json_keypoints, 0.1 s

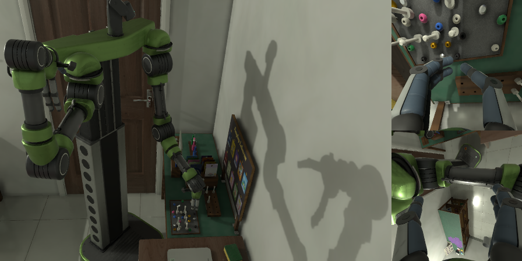R 188 -405 1668, -23 36 -90, 56 -71 -42, 126, tips 0 -75 146, 12 74 147, -12 74 147. L 434 164 790, 6 -4 -100, -42 90 -7, 13, tips 0 16 146, 12 -15 146, -12 -15 147. Base. Camera 1021 -940 2165, -42 71 -56, 83 55 9
{"right": {"points": [215.2, -448.2, 1776.7, 147.0, -353.0, 1699.3, 229.5, -456.3, 1637.2], "thumb": [0.0, -74.8, 145.6], "index": [11.5, 73.6, 146.7], "middle": [-11.5, 73.6, 146.7]}, "left": {"points": [426.4, 169.1, 909.9, 426.8, 178.9, 789.2, 440.8, 148.9, 791.4], "thumb": [0.0, 15.5, 145.8], "index": [11.5, -14.8, 146.3], "middle": [-11.5, -14.6, 146.5]}, "base": [0.0, 0.0, 0.000]}

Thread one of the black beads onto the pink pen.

{"right": {"points": [215.5, -448.6, 1776.7, 147.2, -353.3, 1699.2, 229.7, -456.6, 1637.1]}, "left": {"points": [425.6, 169.3, 881.4, 426.0, 179.2, 760.7, 440.1, 149.1, 762.9], "thumb": [0.0, 15.9, 145.8], "index": [11.5, -14.9, 146.2], "middle": [-11.5, -15.3, 146.4]}, "base": [0.1, 0.0, 0.000]}
